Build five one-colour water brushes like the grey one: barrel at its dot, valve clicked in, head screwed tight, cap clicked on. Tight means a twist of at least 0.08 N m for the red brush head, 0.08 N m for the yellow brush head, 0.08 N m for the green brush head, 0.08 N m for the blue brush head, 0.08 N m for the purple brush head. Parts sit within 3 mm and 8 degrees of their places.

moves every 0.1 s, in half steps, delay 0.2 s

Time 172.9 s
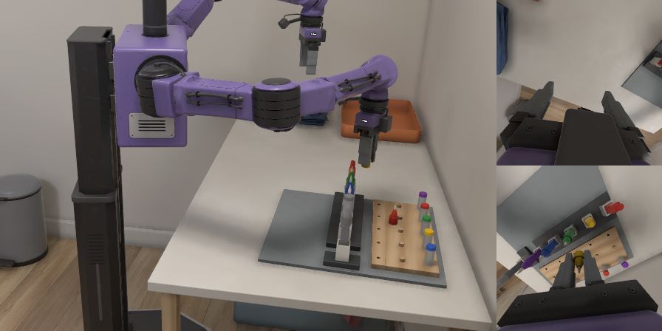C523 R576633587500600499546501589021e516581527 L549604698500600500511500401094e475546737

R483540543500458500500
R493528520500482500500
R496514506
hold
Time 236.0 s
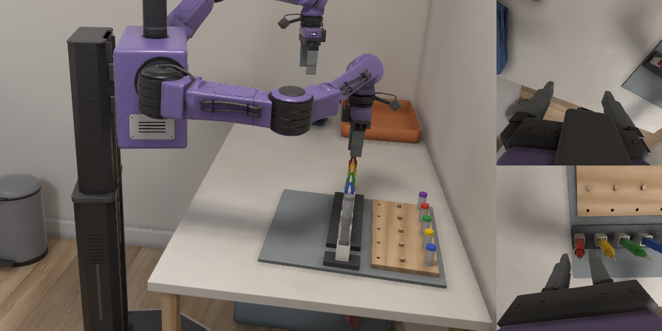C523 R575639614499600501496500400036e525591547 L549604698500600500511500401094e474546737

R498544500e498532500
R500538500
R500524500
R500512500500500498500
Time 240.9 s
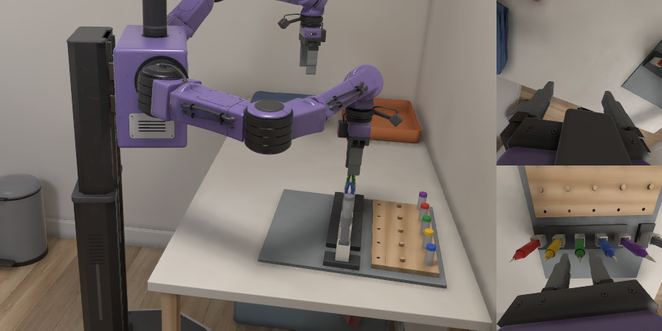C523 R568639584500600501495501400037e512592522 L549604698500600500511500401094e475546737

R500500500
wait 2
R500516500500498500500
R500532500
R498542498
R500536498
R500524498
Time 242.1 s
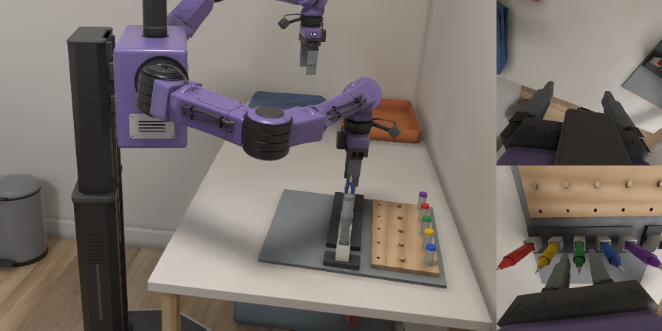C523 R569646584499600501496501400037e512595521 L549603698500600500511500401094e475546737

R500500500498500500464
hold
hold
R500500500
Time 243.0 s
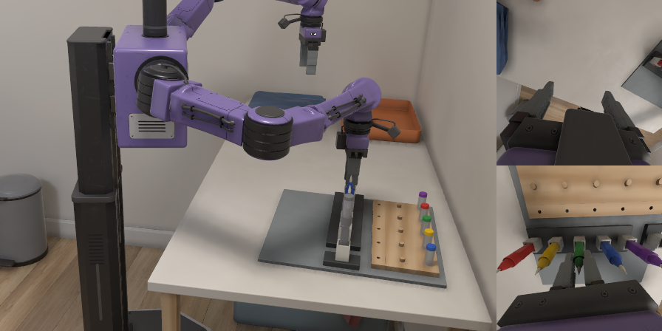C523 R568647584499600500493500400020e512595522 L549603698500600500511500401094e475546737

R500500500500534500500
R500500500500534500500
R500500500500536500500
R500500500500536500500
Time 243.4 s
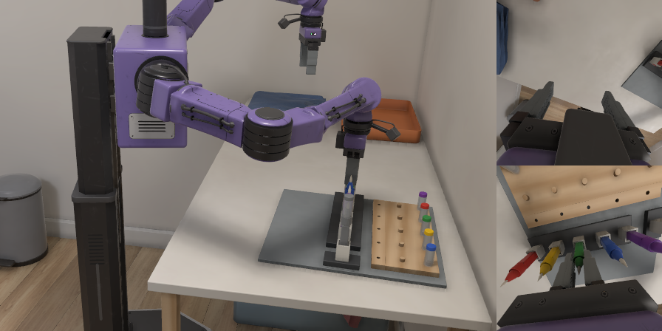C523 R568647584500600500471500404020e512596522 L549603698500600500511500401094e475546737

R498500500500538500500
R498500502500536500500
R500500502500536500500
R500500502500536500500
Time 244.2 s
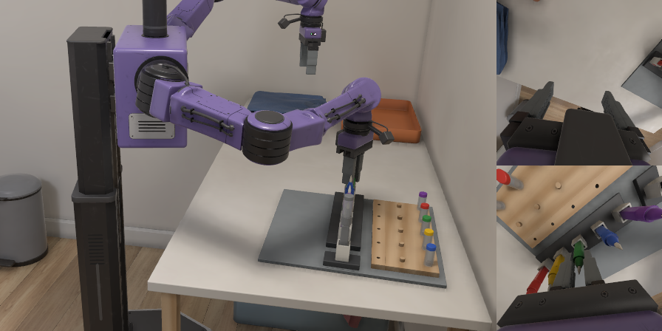C523 R568647584500600500436500423021e512597522 L549603698500600500511500401094e475546737

R500500500500536500500
R500500500500536500500
R500500500500536500500
R500500500500536500500
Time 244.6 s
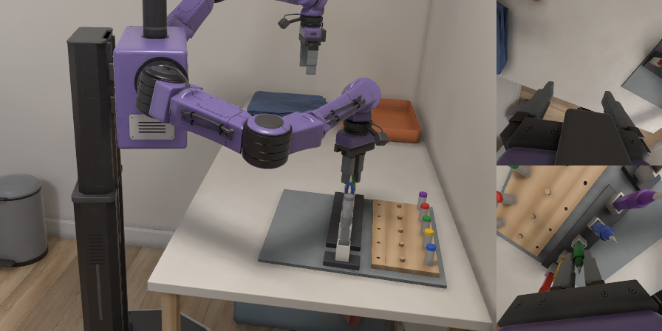C523 R568647584500600500420500439021e512599522 L549603698500600500511500401094e475547737

R500500500500536500500
R500500500500536500500
R500500500500536500500
R500500500500536500500
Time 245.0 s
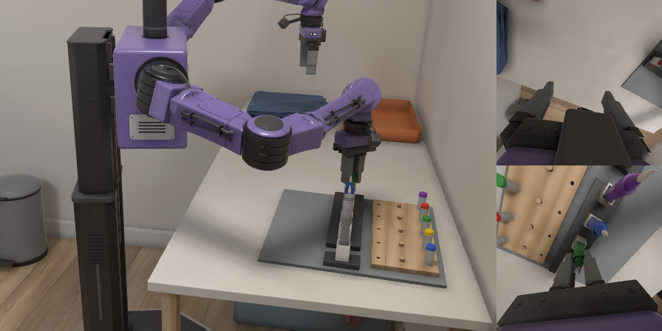C523 R568647584500600500411500455021e512600522 L549603698500600500511500401094e475547737

R500500500500536500500
R500500500500536500500
R500500500500536500500
R500500500500536500500
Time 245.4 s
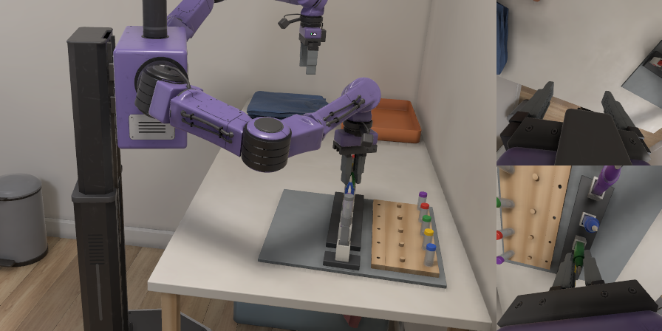C523 R568647584500600500403500477021e512601522 L549603698500600500511500401094e475547737

R500500500500536500500
R500500500500536500500
R500500500500536500500
R500500500500528500500
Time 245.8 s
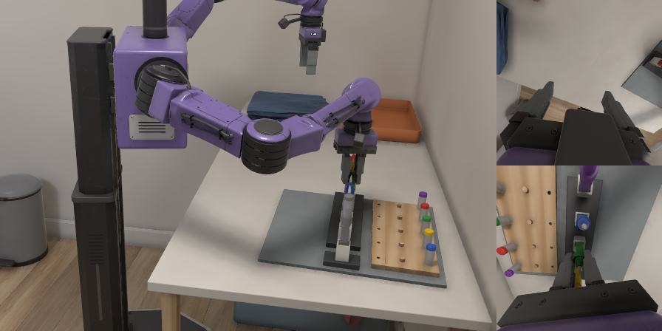C523 R568647584500600500400500498021e512602523 L549603698500600500511500401094e475547737

R500500500500518500500
hold
hold
hold
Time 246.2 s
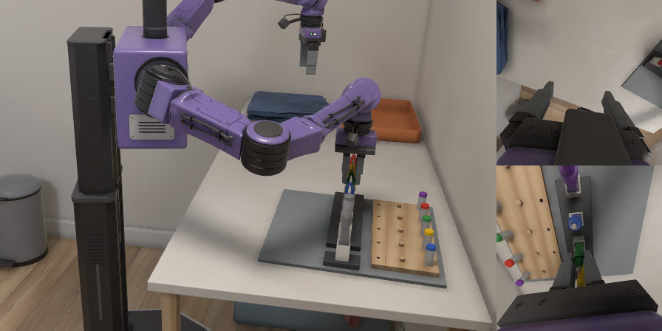C523 R568647584500600500401500513021e512603523 L549603698500600500511500401094e475547737

R500500500500500500516
hold
hold
hold
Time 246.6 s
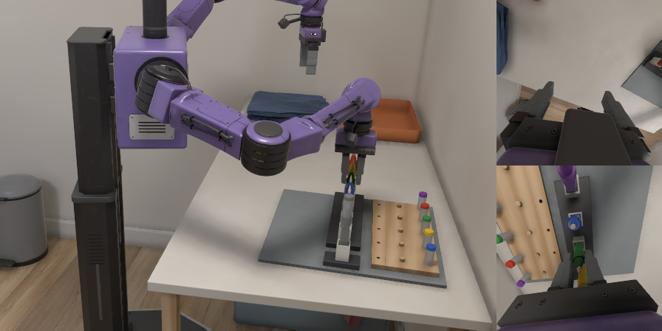C523 R568647584500600500401500514037e512603523 L549603698500600500511500401094e475547737

R500494500500492500500
R498482498500480500500
R498460494500456500500
R498436488500428500500
R495420476502406500500e498448486
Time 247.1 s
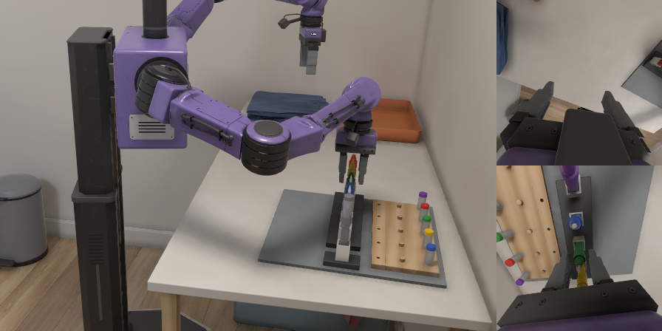C523 R568646584500600500400500510036e512602523 L549603698500600500511500401094e475547737

R493414462502392500500e487442474
R489430450500386500500e479450469
R488458442500384500500
R486498444500388500500
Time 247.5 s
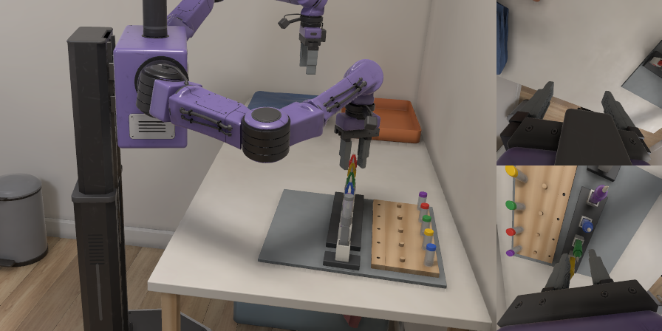C523 R568634580500600501408500461036e511594520 L549603698500600500511500401094e475546737

R491540454500398500500
R493562468500416500500
R496560484500440500500
R498542494500466500500
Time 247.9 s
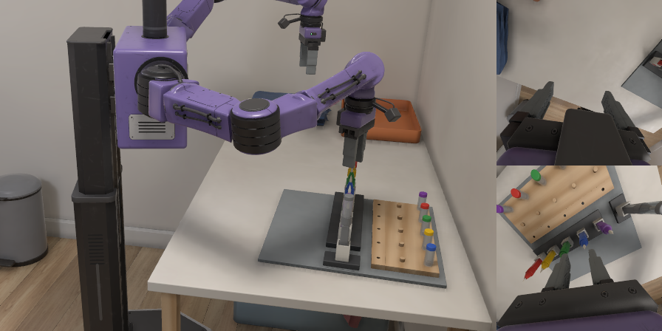C523 R566631571500600501452500412036e506589514 L549603698500600500511500401094e475547737

R500522498500486500500
R500508500
hold
hold
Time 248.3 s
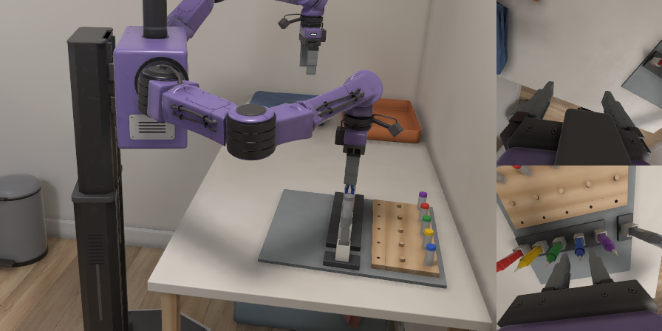C523 R565639569499600500478500402036e504591512 L549604698500600500511500401094e475547737

hold
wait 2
R500516500
R500530498500498498500
R500540498
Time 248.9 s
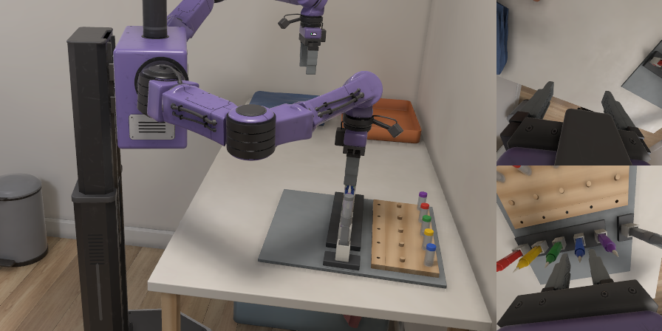C523 R565640569499600501478500402036e504591512 L549603698500600500511500401094e475547737

R502534498
R500522500
hold
R500502502
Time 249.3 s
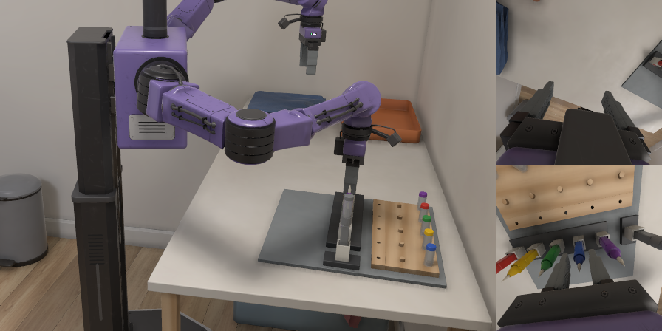C523 R565646568500600500479500402036e503593512 L549603698500600500511500401094e475547737

hold
R500502500
hold
R500502500500500500464
R500500500
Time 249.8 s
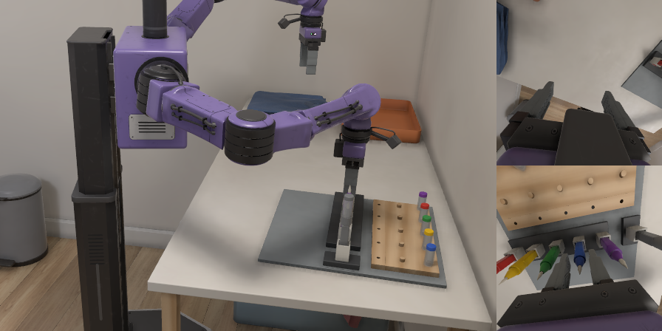C523 R565646569500600500479500402036e503594512 L549603698500600500511500401094e475547737

hold
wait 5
R500500500500512500500
R500500500500524500500
R500500500500532500500
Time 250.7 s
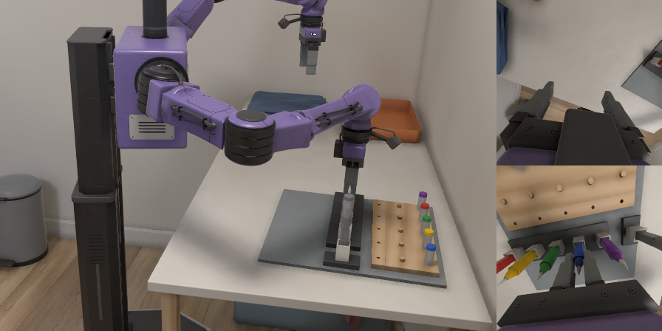C523 R565647569500600500479500402021e503594512 L549603698500600500511500401094e475547737

R500500500500534500500
R500500500500534500500
R500500500500534500500
R500500500500536500500
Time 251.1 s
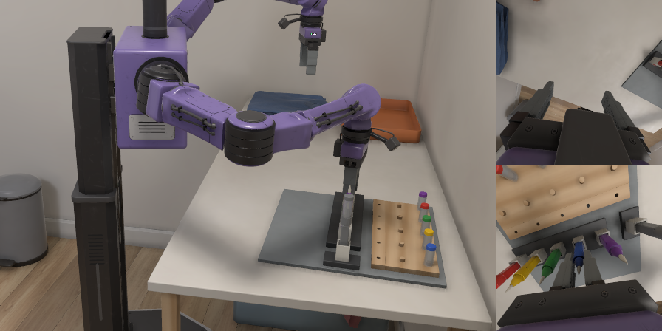C523 R565647569500600501464501407021e503594512 L549603698500600500511500401094e475547737

R500500500500534500500
R500500502500528500500
R498500502500520500500
R500500500500500500500
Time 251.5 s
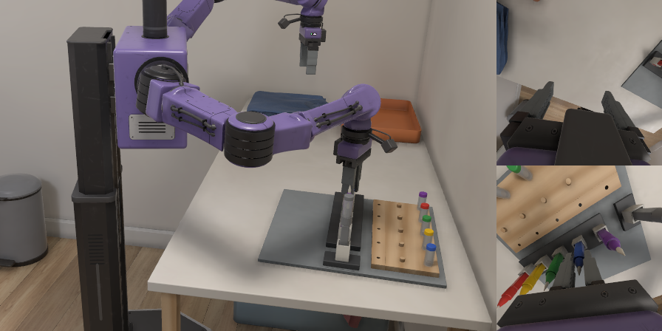C523 R565647568500600500445500416021e503595512 L549603698500600500511500401094e475547737

hold
hold
hold
hold
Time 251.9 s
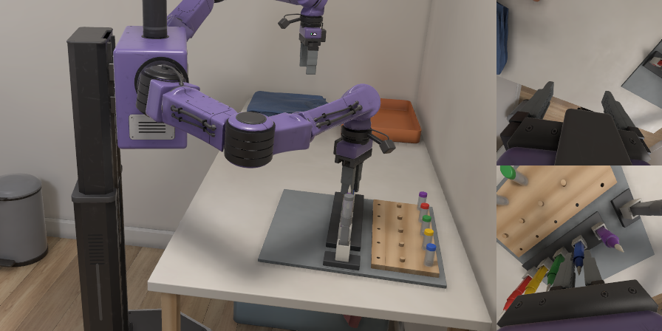C523 R565647568500600500442500419020e503595512 L549603698500600500511500401094e475547737

R500500500500500500516
hold
hold
R502488500500498498500
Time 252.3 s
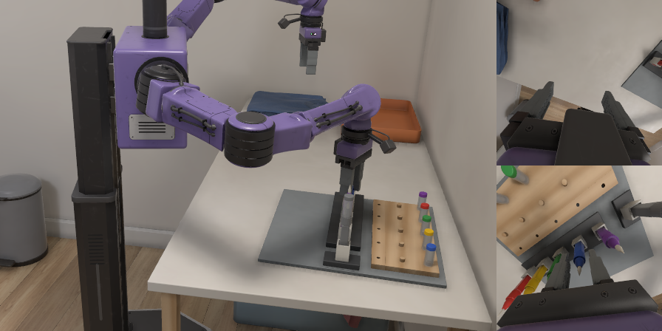C523 R565647568500600500442500418036e503595512 L549603698500600500511500401094e475547737

R506472500498494498500
R520448497496488494500
R536428495494482492500
R566430492494478490500
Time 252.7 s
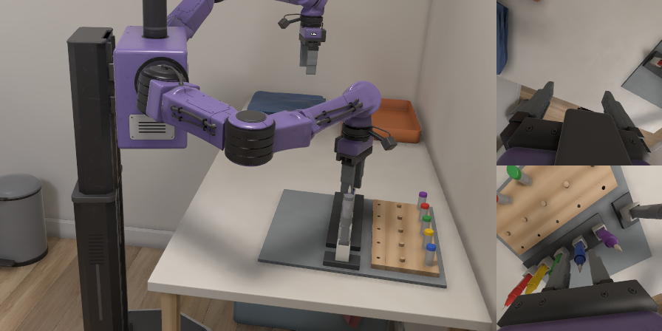C523 R566644568501600500444500417036e503594512 L549603698500600500511500401094e475547737

R592448491494476490500
R612486489494476488500
R622520488496474486500
R622550488496474486500
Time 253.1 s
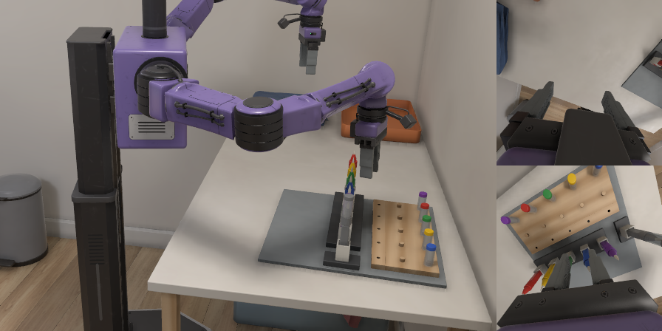C523 R578633567507600497455500411036e508588516 L549603698500600500511500401094e475547737

R618566488496474486500
R610574489496476486500
R600580491498478488500
R580572494498484490500
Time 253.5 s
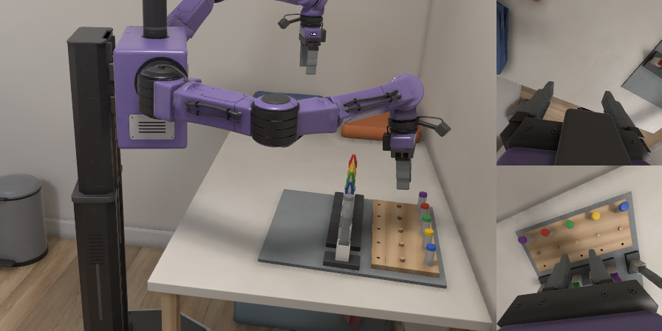C523 R599641565514599496470500405036e516589526 L549603698500600500511500401094e474547737

R558558494
R532534497500496494500
R514516498500498496500
R504506500
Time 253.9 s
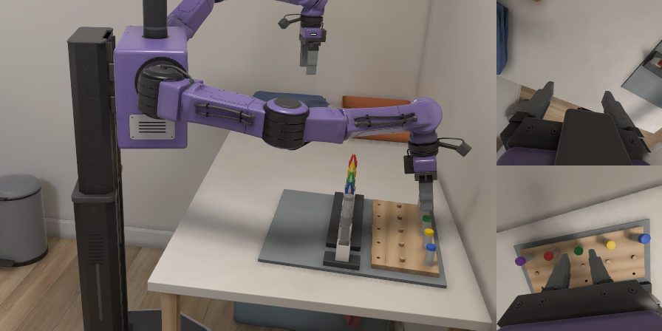C523 R612652564519598496478500402036e522595538 L549604698500600500511500401094e474547737

hold
hold
hold
hold
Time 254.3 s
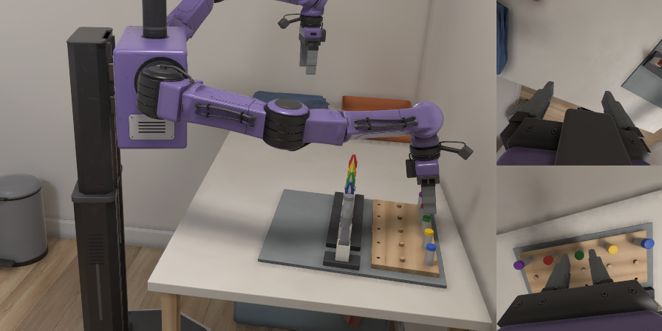C523 R613654563520598496479500402036e522596540 L549603698500600500511500401094e475547737

R498522502
R498542502
R500554504
R502546502e498530510
R500532500e498522506
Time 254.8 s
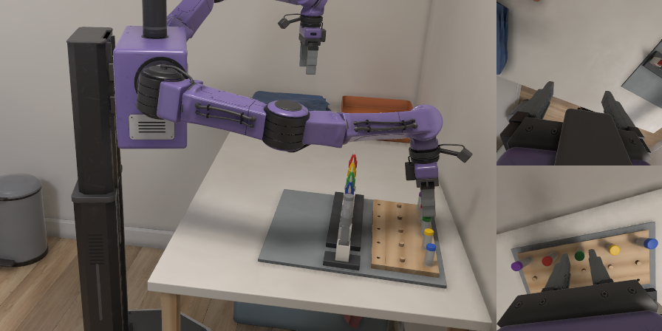C523 R613657564520598496479500402036e522597540 L549603698500600500511500401094e475547737

hold
R500504500
hold
R500500502500500500464
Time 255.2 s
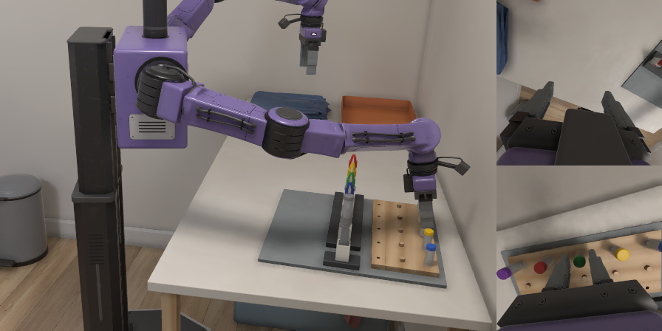C523 R613663564520598496479500402036e522601541 L549603698500600500511500401094e475546737

hold
hold
hold
R500496500
